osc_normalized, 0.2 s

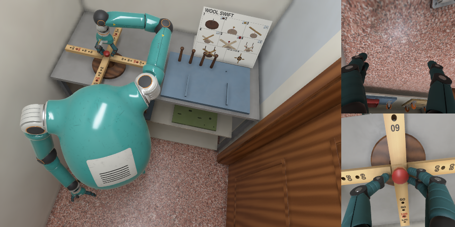R 454 -107 918, 0 3 -100, 54 84 3, 38, tips 0 -28 145, 12 28 147, -12 27 147. L -166 299 233, -27 -2 -96, -18 -98 7, 126, tips 0 75 145, 12 -74 147, -12 -74 147. Base. Camera -404 -72 1873, 37 -24 -90, -33 -94 11

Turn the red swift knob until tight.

[0.000, 0.000, 0.000, 0.000, 0.000, 0.000, 0.60, 0.000, 0.029, 0.000, 0.000, -0.063, 0.001, 0.000, -0.054, 0.001, 0.000, 0.000, 0.000, 0.000, 0.000, 0.000, -1.00, 0.000, 0.000, 0.000, 0.000, 0.000, 0.000, 0.000, 0.000, 0.000, 0.000, 0.000, 0.000]
